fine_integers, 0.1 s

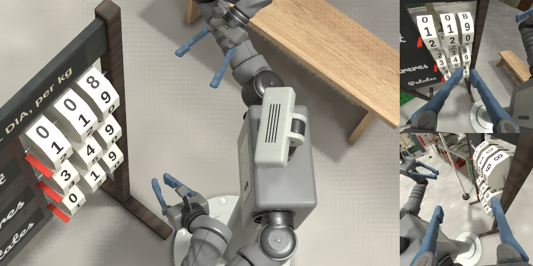R 262 -205 1428, 60 60 -53, 66 -75 -10, 124. L 362 113 1386, 44 -73 -53, -89 -45 -12, 18. Camera 416 667 3048, -9 -38 -92, -100 3 8
26234,-20537,142785,-22930,-7965,-12160,12400,36209,11261,138585,20288,-13412,12225,1796

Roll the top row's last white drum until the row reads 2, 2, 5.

26230,-20558,142791,-22910,-7967,-12163,12400,39441,4727,136163,21938,-12362,11645,0
